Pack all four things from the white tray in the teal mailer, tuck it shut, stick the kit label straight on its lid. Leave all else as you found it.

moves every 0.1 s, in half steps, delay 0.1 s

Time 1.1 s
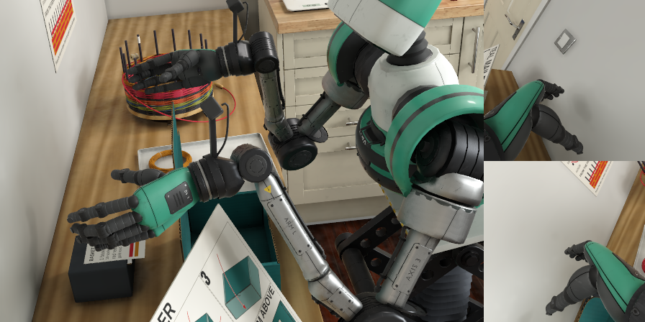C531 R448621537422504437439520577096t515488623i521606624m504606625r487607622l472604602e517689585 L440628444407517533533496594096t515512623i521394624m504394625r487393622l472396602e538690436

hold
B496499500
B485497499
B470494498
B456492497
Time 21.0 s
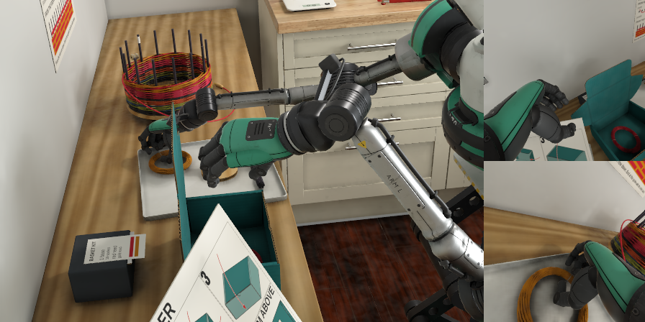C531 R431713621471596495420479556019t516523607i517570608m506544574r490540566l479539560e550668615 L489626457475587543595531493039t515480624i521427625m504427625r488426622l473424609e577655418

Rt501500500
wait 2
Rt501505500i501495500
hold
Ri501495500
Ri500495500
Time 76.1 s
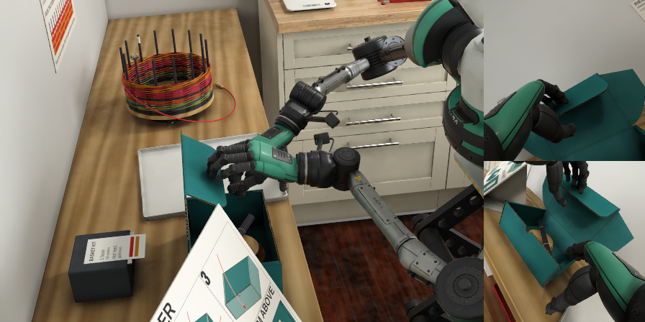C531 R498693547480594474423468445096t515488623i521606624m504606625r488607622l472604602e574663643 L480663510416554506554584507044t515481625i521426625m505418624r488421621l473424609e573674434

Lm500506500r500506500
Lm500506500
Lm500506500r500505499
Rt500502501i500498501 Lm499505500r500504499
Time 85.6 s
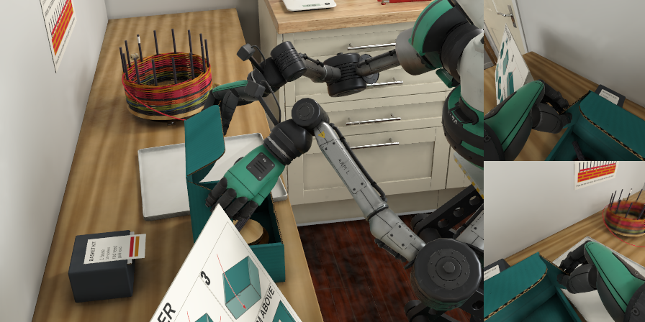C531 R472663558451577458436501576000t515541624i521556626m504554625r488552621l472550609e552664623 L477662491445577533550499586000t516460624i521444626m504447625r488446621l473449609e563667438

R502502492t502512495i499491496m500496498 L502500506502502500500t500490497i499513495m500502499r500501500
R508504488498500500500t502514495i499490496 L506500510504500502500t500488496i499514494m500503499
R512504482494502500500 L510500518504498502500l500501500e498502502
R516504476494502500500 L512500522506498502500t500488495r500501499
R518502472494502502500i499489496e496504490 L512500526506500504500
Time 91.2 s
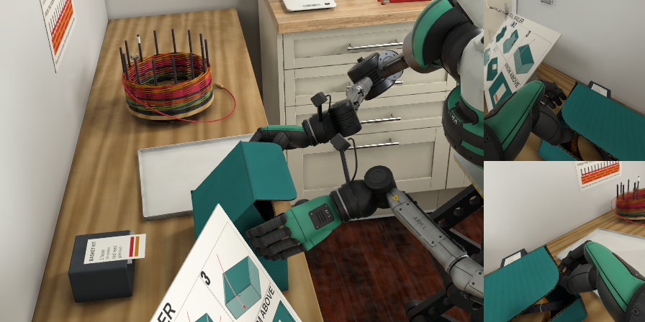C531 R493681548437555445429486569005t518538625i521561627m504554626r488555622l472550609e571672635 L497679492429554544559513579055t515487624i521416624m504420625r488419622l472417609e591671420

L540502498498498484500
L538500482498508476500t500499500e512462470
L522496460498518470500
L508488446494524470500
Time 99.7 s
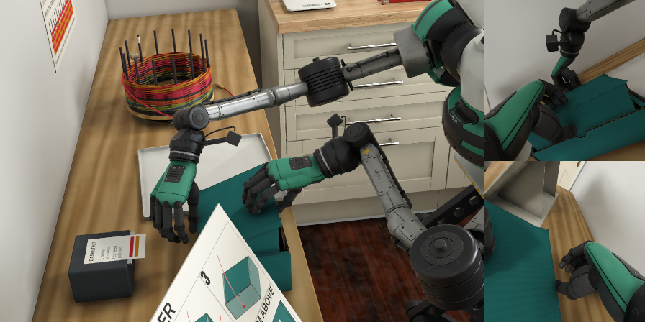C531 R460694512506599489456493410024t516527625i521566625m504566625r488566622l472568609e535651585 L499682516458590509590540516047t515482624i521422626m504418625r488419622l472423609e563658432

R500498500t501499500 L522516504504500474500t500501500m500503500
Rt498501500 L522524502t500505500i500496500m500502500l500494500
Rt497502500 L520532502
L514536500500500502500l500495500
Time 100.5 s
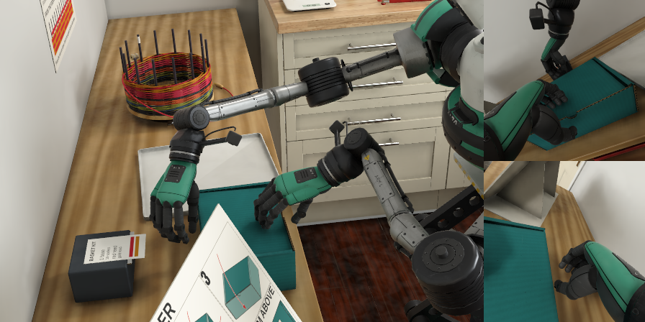C531 R460694512506599489456493410023t515528625i521566625m504566625r488566622l472568609e535651585 L505691517469594511594529516052t515486624i521420626m504418625r488419622l472417609e564661433

L500514500
hold
Lm499506501
R500496500t500498500i500502500m500502500r499503500l501503500 L500510500t500497500i500503500m499504501r500503500l500503500
R502470500t500496500i500504500m500504500r499505500l501504500 L498502498500500500500t500495500i500505500m500505501r500505500l500505500e498492498
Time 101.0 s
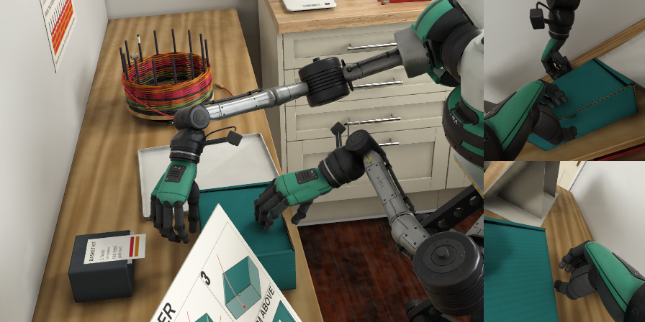C531 R460694512506599489456493410023t515528625i521566625m504566625r488566622l472568609e535651585 L505691517468594511594530516052t515486624i521420626m504418625r488419622l472417609e564661433

R506444508500498498500l500504500 L496492496500498502500i500505500r500505500l500505500
R516430536498496492500r500502500 L496482494500498504500
R528438568496494486500e500484562 L496472494500500504500m500505500
R534452594494494480500 L496468496500500506500t500496500i500503500m500501500
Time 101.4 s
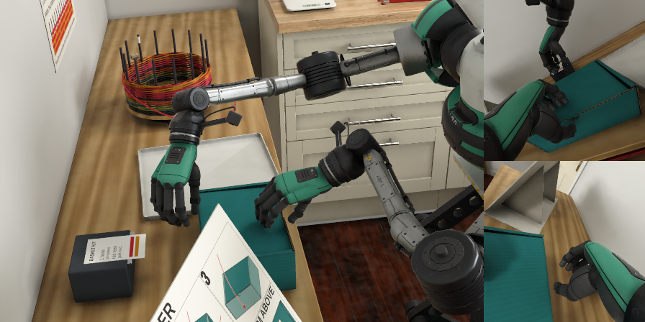C531 R462683516509599488458493410031t515524625i521570625m504570625r487570622l472572609e534649588 L504689516466593510593532517043t515482624i521425626m504423625r488424622l472422609e564660432

R534466606494492476500 L494470496498500508500t500499500i500501500m500502500
R534474610492492474500 L494470496498500508500
R534476604492492476500 L486468494498500510500i500499500
R528480588494494480500 L466470490496500514500
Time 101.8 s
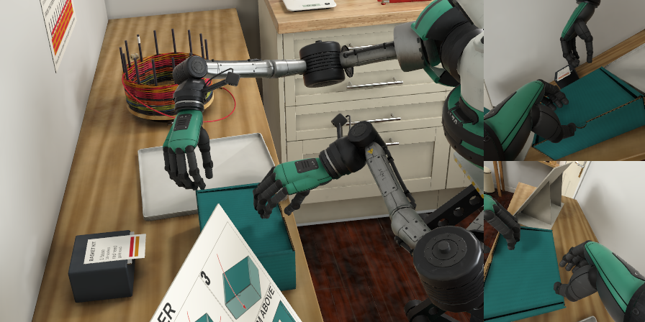C531 R469676537524596484461495408031t515524625i521570625m504570625r487570622l472573609e536648603 L503683515461592509591537516040t515480624i521426626m504425625r488424622l472423609e564658431

R522484568496494484500 L440476488492500520500
R512492538 L416486486488500524500e486486508
R504498516500498494500 L400494486486500526500e484488512
L392498486486500528500e484492516
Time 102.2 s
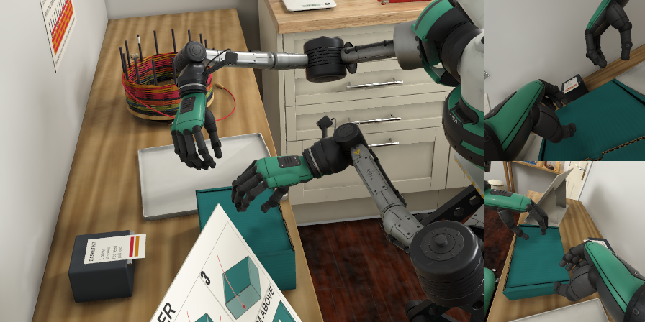C531 R473673548533593483463496407031t515524625i521570625m504570625r487570622l472573609e539649610 L490678513449586503585550514040t515481624i521426626m504425625r488424622l472423609e562656432

L390500484488502528500e484496520
L390504486488502526500e482500524
L392510484490502522500e480502530
L392518486494500516500e478504536
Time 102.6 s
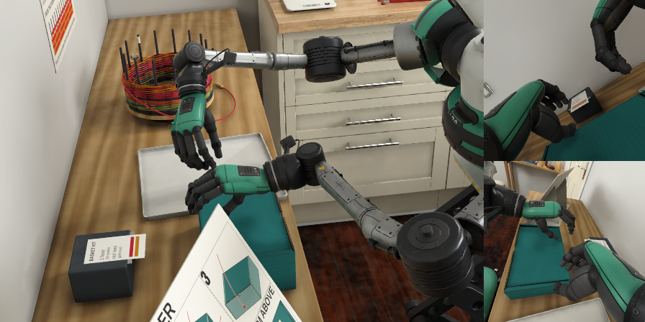C531 R473673548534593483464496407031t515524625i521570625m504570625r487570622l472573609e538648610 L467678509435576496576565508040t515481624i521426626m504425625r488424622l472423609e558655436

L396524484496500510500e478504540
L414526488e480504538
L438520490
L466512496
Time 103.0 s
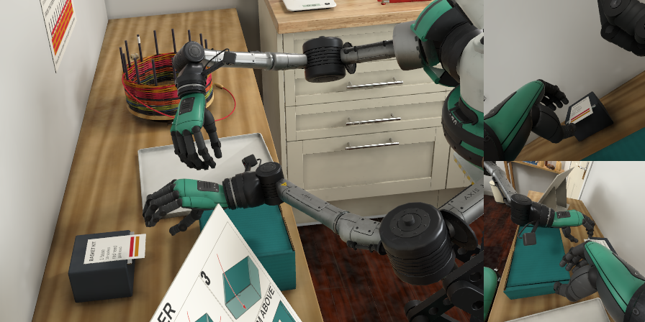C531 R473673548534593483464496407031t515524625i521570625m504570625r487570622l472573609e538648610 L448683506431572494572569506040t515481624i521426626m504425625r488424622l472423609e554655444

R502498500
hold
hold
hold
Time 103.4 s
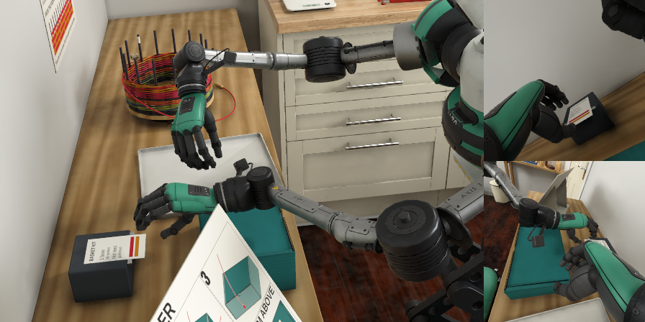C531 R473673548534593483464496407031t515524625i521570625m504570625r487570622l472573609e538648610 L445684506431572494572569506040t515481624i521426626m504425625r488424622l472423609e553656446

hold
hold
R500500498 L500502500
hold
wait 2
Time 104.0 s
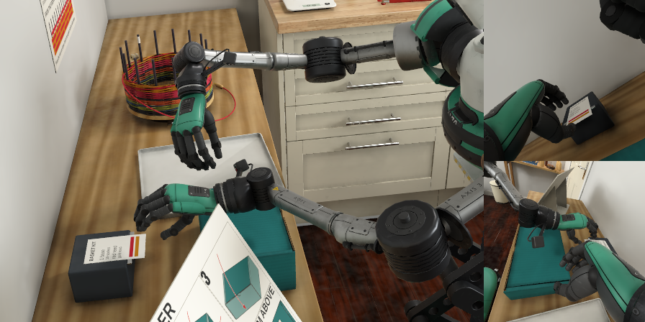C531 R473673548534593483464496407031t515524625i521570625m504570625r487570622l472573609e538649609 L445684506431572494572569506040t515481624i521426626m504425625r488424622l472423609e553656446

L488520502m500501500r500501500l500501500
L474540504
L464546504
L464532502
L478516500
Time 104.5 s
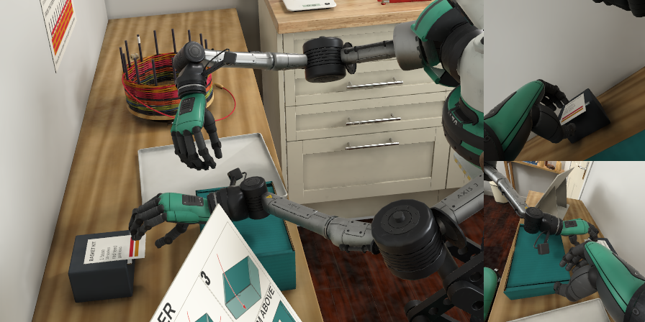C531 R473673548534593483464496407031t515524625i521570625m504570625r487570622l472573609e538649609 L442689506431572494572569506040t515481624i521426626m504426625r488425622l472423609e552658451

hold
hold
hold
hold
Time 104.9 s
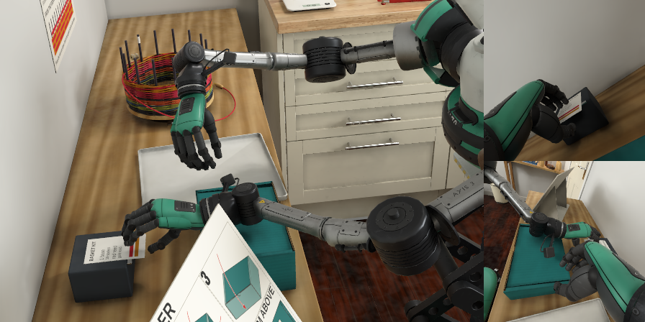C531 R473673548534593483464496407031t515524625i521570625m504570625r487570622l472573609e538649609 L438693506431572494572569506040t515481624i521426626m504426625r488425622l472423609e551659453

L500500500t500496500i500506500m500505500r500505500l500505500
hold
Lt500496500i500506500m500505500r500505500l500505500
Lt500496500i500506500m500505500r500505500l500505500
Li500506500m500505500r500505500l500505500
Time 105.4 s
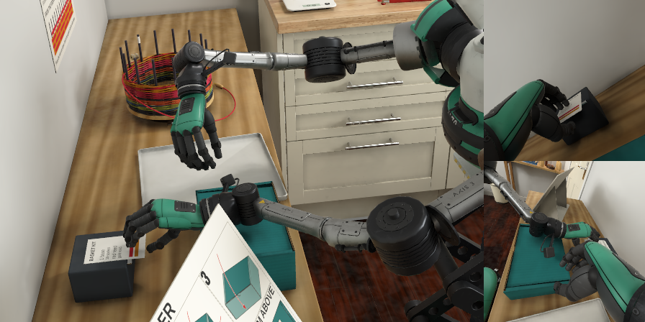C531 R473673548534593483464496407031t515524625i521570625m504570625r487570622l472573609e538649609 L438693506431572494572569506031t515477624i521432626m504431625r488430622l472428609e551659453

Lt500496500i500506500m500505500r500505500l500505500
Lt500496500i500506500m500505500r500505500l500505500
Lt500496500i500506500m500505500r500505500l500505500
Lt500496500i500506500m500505500r500505500l500505500
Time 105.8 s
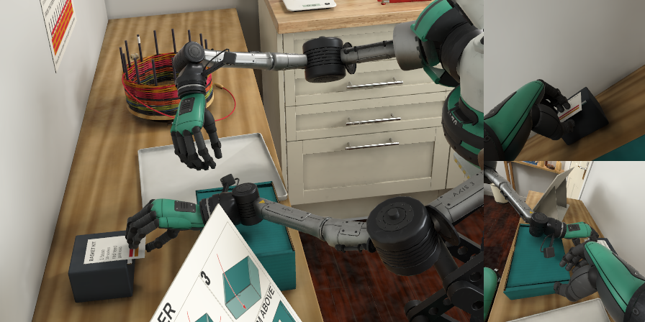C531 R473673548534593483464496407031t515524625i521570625m504570625r487570622l472573609e538649609 L438693506431572494572569506020t515473624i521439626m504437625r488436622l472435609e551659453

Lt499496500i500507500m500505500r500505500l500505500
Lt499496500i500507500m500505500r500505500l500505500
Lt500495500m500505500r500505500l500505500
Lt500495500m500505500r500505500l500505500
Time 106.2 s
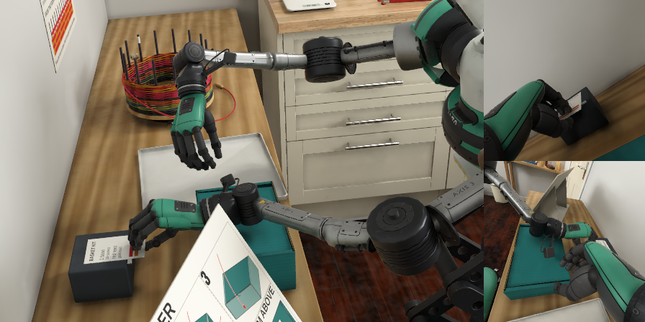C531 R473673548534593483464496407031t515524625i521570625m504570625r487570622l472573609e538649609 L438693506431572494572569506009t515468624i521446626m504443626r488443622l472441609e551659453

Lt500498499i500504498m500500499r500507500l500507500
Lt501494498i499507498m500500499r500507500l500507500
Lt501491497i499507497m500501498
hold
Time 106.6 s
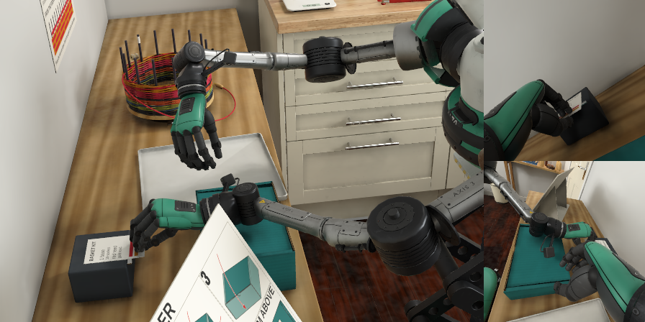C531 R473673548534593483464496407031t515524625i521570625m504570625r487570622l472573609e538649609 L438692506431572494572569506005t515467624i521449626m504446625r488450622l472449610e551659453

Lr500502499
Lm500501500r500503499
R500500500
hold
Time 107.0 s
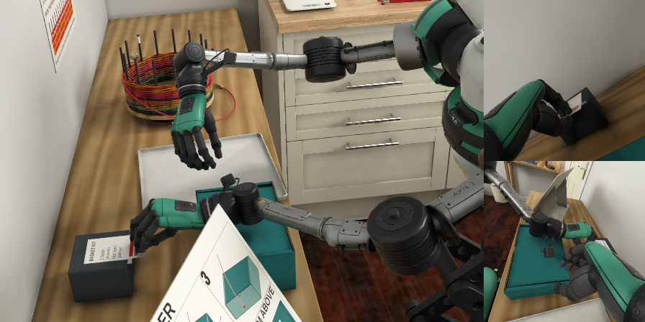C531 R473673548534593483464496407031t515524625i521570625m504570625r487570622l472573609e538649609 L438692506431572494572569506003t515466624i521449625m504447624r487451622l472451609e551659453

L500498500
L496486498
L492472498i500505499r501504498e494480498
L488460498
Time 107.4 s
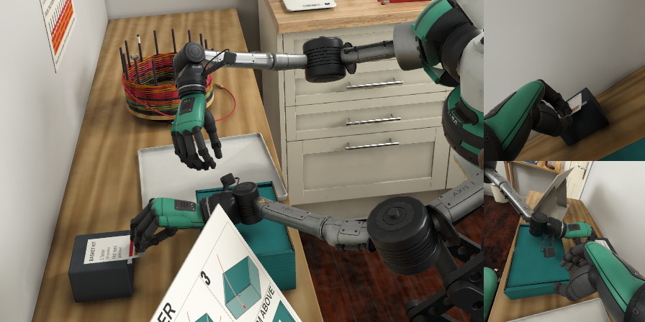C531 R473673548534593483464496407031t515524625i521570625m504570625r487570622l472573609e538649609 L438692506431572494572569506002t515466624i521450625m504448624r487452622l472451609e551659453

L484456498t500494498
L480448498i499504498
L474438498t499496499r501500500
L470428498i499505498r500499500
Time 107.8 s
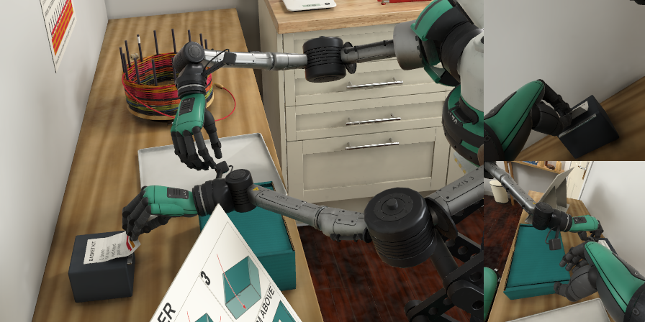C531 R473674548534593483464496407031t515524625i521570625m504570625r487570622l472573609e538648609 L435683506431572494572569506000t515462623i521451625m504448624r488455621l472451609e549654453

L470422500e484458510
L468420498t500496499
L476422498m500501500
L516444506500500504500
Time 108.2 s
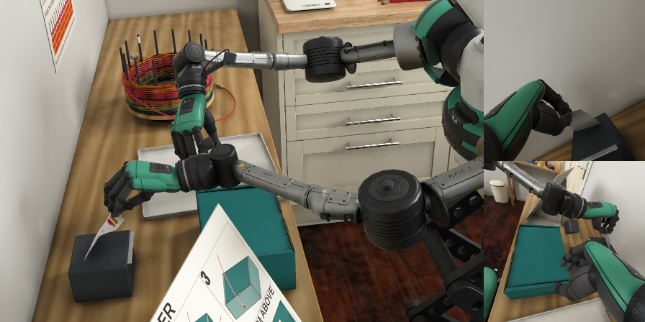C531 R473673548534593483464496407031t515524625i521570625m504570625r487570622l472573609e538648609 L428669506431572495572569506000t514463623i520452625m504448624r488454621l472451609e546647456

L562466516500498508500
L598490520498498510500i500504499e522514444
L612502522498498512500m500502499e526518444
L618512523500498512500e528522452
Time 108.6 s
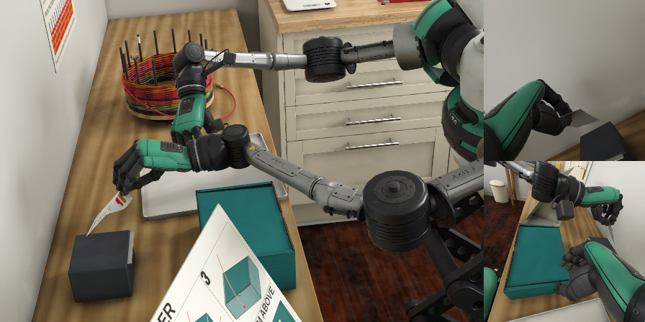C531 R473673548534593483464496407031t515524625i521570625m504570625r487570622l472573609e538648609 L437660508428569494569572506000t515463623i521452625m504448624r488454621l472451609e548646450

L618514525500498510500t501494498e526526462
L618514525500498510500e524526470
L620516524498498510500e520526478
L618512522498498510500e518524484
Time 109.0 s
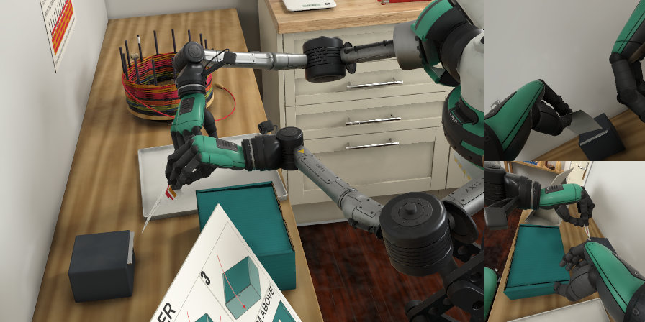C531 R473673548534593483464496407031t515524625i521570625m504570625r487570622l472573609e538648609 L460662513423563492563577507000t515463623i521453625m504448624r488454621l472451609e553650441

L614512522500498510500e514524492
L596510520500498508500
L574508516500498506500
L542506508i500502499m500503499
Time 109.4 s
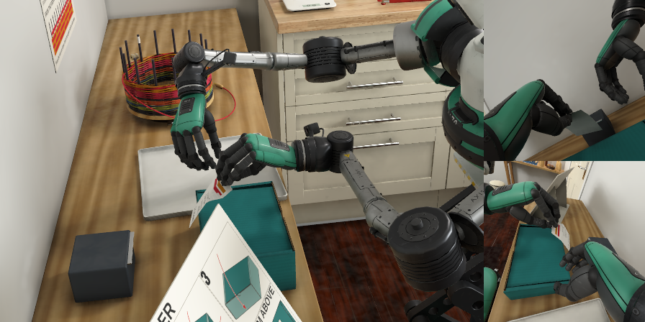C531 R473673548534593483464496407031t515524625i521570625m504570625r487570622l472573609e538648609 L482664517419558491557582507000t515463623i521453625m504448624r488454621l472451609e556655439

L516502502500500502500
L502500500
hold
hold
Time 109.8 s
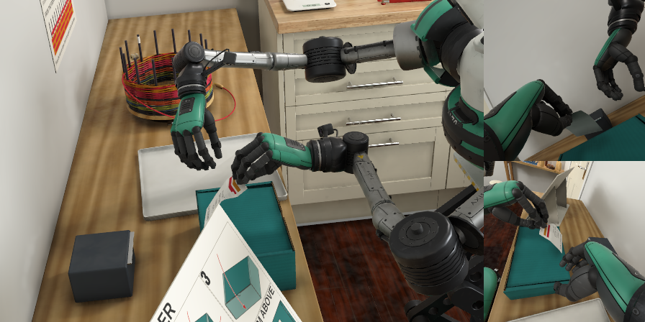C531 R473673548534593483464496407031t515524625i521570625m504570625r487570622l472573609e538648609 L487665518418556491556583507000t515464624i521453624m504449624r488454621l472451609e557657439

L502502500506494500500
L502504502510490500500
L500504502514488502500
L498502502514488502500
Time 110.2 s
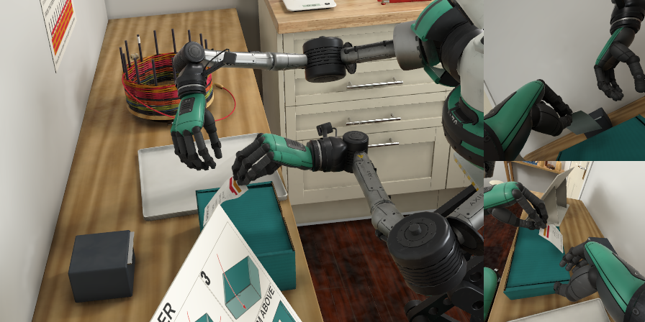C531 R473673548534593483464496407031t515524625i521570625m504570625r487570622l472573609e538648609 L487665518418556490556582510000t515464624i521453624m504449624r488454621l472451609e557658441

L500502502514486502500
L500502500512488502500e492508522
L500502500508492502500
L500500500
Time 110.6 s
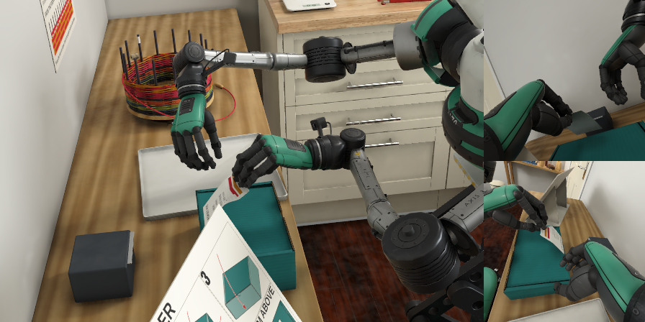C531 R473673548534593483464496407031t515524625i521570625m504570625r487570622l472573609e538649609 L487666518418557488553581524000t515464624i521453624m504449624r488454621l472451609e556661445

hold
hold
hold
R504506482502500504500e502500502 L506514500
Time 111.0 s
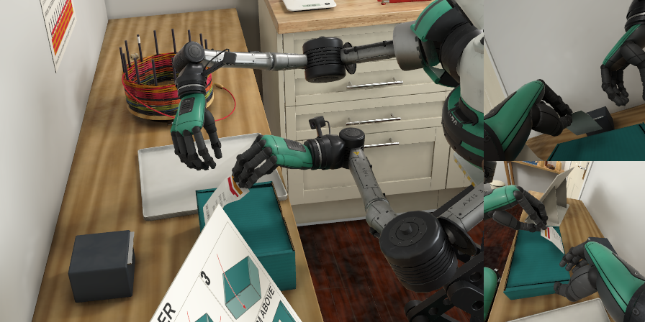C531 R473673548534593483464496407031t515524625i521570625m504570625r487570622l472573609e538649609 L487666518418556488552581526000t515464624i521453624m504449624r488454621l472451609e555661446

R508512464502500508500e502504500 L512530502
R512514450504500510500 L518540502
R512516448504500508500 L520538502
R512518450504500510500 L524536502
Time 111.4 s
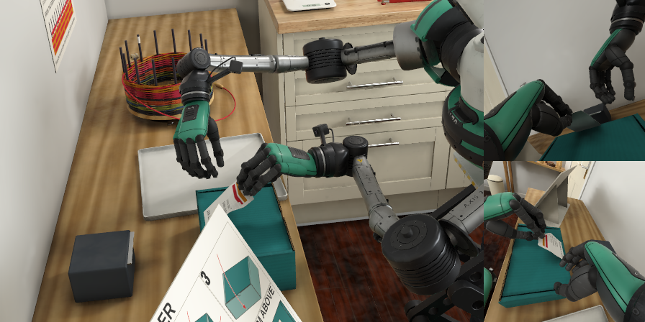C531 R475676541529595485464497407031t515524625i521570625m504570625r487570622l472573609e539649609 L489672519418556488552581526000t515464624i521453624m504449624r488454621l472451609e556663446

R510516450502500510500 L524534502
R510514450502500510500 L524534504
R512516448502500510500 L522536504
R512516450504500510500 L518536502e506512502
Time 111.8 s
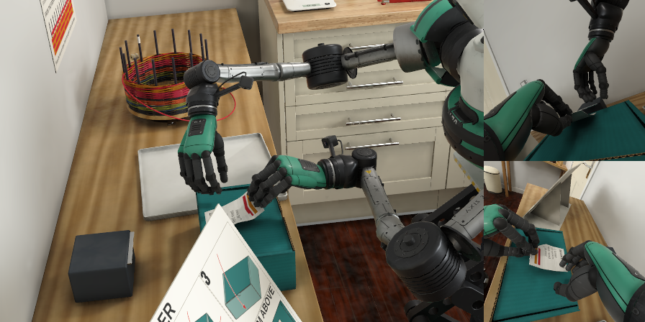C531 R476679531523596487464496407031t515524625i521570625m504570625r487570622l472573609e539652607 L494679519418556488552581526000t515464624i521453624m504449624r488454621l472451609e558667447

R512516450504498510500 L516534500e504508502
R510516452504498510500 L510522500
R510520456504500510500
R510526466502500508500
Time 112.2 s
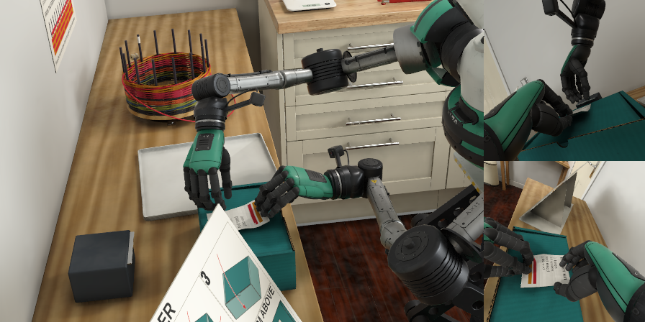C531 R478683522517598490465497406031t515524625i521570625m504570625r487570622l472573609e538653603 L496685520418556488552581526000t515464624i521453624m504450624r487453621l472451609e559669447

R508528480502500508500
R506530490502500508500
R506526494502500506500
R504518496502500504500
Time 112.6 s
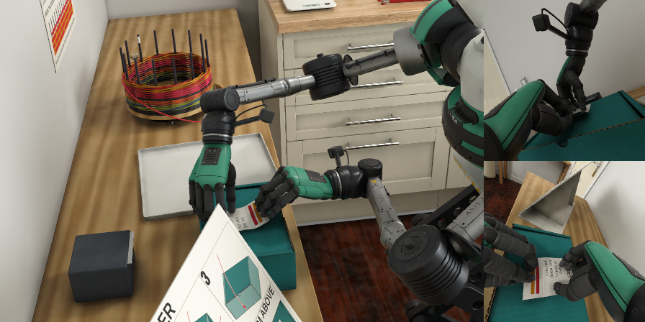C531 R479688518511599492466496406032t515523625i521570625m504570625r487570622l472573609e539656602 L496685520418556488552581526000t515465624i521454624m504450624r487452622l472451609e560669447

L500498500t500491498i500499501m500499501r501504498
R502514500
hold
Rt501502499 L500498500502500500500t501491498i499504499r501503499
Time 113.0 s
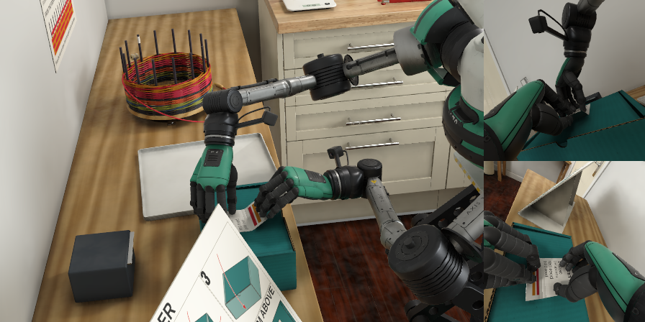C531 R480688517509599493465496406032t515523625i521570625m504569625r487570622l472573609e539656602 L496685520418556488552581525000t515465624i521453624m504450624r487450622l472451609e560669447

Lt501491497
Rm501501501
R502514500 Lt501495499i500501500r500502499
R502516500t501504500i500499500m500501501 Lt500499500i501498501r499500500
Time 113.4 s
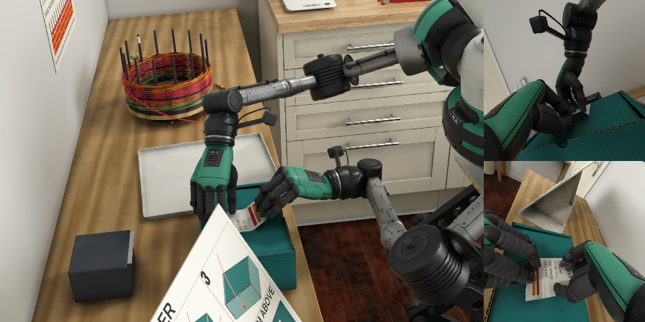C531 R480689517509599492465496406032t515522624i521570625m504569624r487570622l472573609e539656602 L496685520418556488552581526000t515465624i520455624m504449625r487450622l472451609e560669447

R502518500t501508499i499497499m500500501 L502498500t500501500m500499500r500499500l500499500
Rt501513498i499494499m500498500e500500504 L504498500t500501500i500497501m500498500r500498500l500498500
L508496500t500502499i500497500m500497500r501497500l500497500
L514496502t500502499i500494501m500496500r500496500l500496500
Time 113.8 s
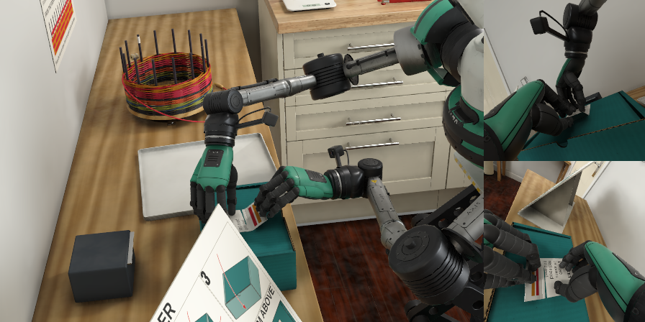C531 R479689517509599492465496406023t516529623i521565624m504568624r487570621l472573609e539656602 L497685520418556488552581526003t514468625i521452625m504448625r487449623l472450609e560669447

R502516504t500501500i500501500 L518494502t500505499i500492499m500491500r500490499l499489500
Rt499496501i500503501m500503502 L522496504t500504499i500485501m500491501r500489500l500486500
Rt499494502 L526494506t501503499r501492499l500490500e514518500
Rt498493502i500503501 L532494508e524530502
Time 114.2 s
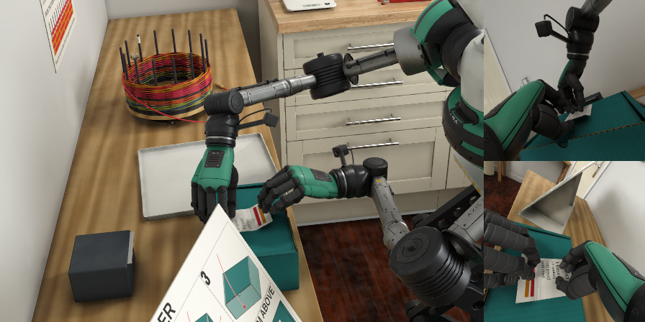C531 R480689517509599492466495406017t517534622i520566625m505564623r488568621l472573609e539656603 L499684520418556488552581526019t514474625i521443625m504439625r487438622l472437609e560670447

Rm499505502 L538492506t501499499l500499500e528536502
Rt496495501 L542490508t500498499e528534502
Rt495495501 L530494504t500497500e522528502
L510498502t500496501e512514500
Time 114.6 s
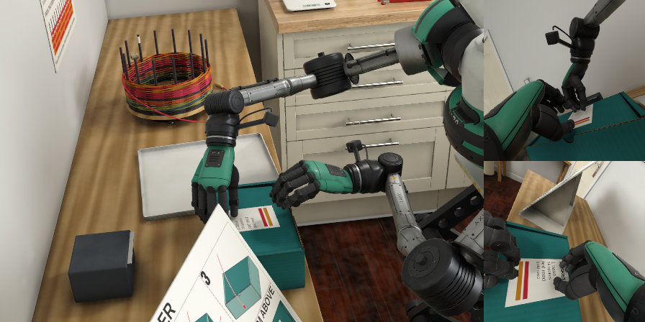C531 R480689517509599492466496406021t519531623i520568625m504565623r487570621l472573609e539656603 L507683521418556488552581526021t515474624i521438626m504438625r488436621l472435609e565676447

Rt496494501i500501500 Lt500496501
hold
hold
hold
hold
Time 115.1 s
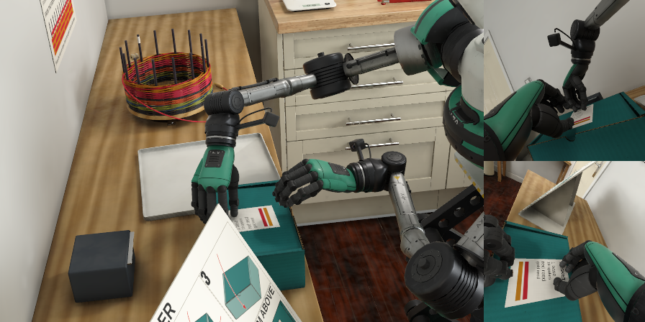C531 R480689517509599492466496406022t519530623i520569625m504565623r487570621l472573609e539656603 L508682521418556488552581526017t516469625i521438626m504438625r488436621l472435609e566678448

hold
L494502500
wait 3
R496504506500504498500 L514500496t499505500i500494500m500494500r500495500l500495500e516512496
R498492508500506498500 L532498492t499507500i500492500m500492500r500493500l500493500e530524492
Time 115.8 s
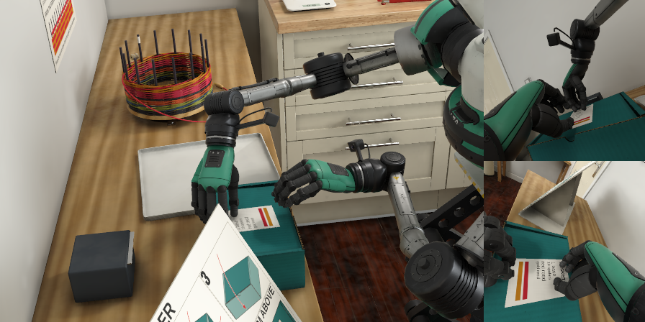C531 R480689517509599492466496406022t519530623i520569625m504565623r487570621l472573609e539656603 L507683521418556488552581526017t516469625i521438626m504438625r488436621l472435609e566677448

R508486508 L546496488e542530488
R526482504500502500500 L552496488500502500500t500503500e544530486
R548488506t499498501i501501500 L558500488498506500500e550526480
R562498506t499498500 L558506486496510500500l500499500e554522472
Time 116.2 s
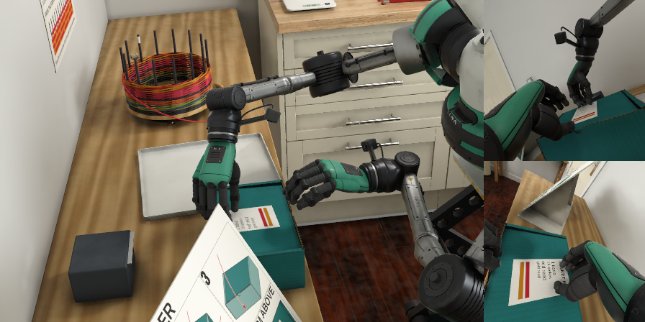C531 R482687518510599492463496407029t516525624i520569625m504569625r487570621l472573609e539655606 L515682519418557488553581526031t515476625i521430626m504430625r488430621l472428609e573683446

R548516506i500501500 L556512484496514500500e560514460
R522528502 L554518484494516500500e560506452
R504524500 L554522482492520500500
R500510500m500501501 L552522482492520500500
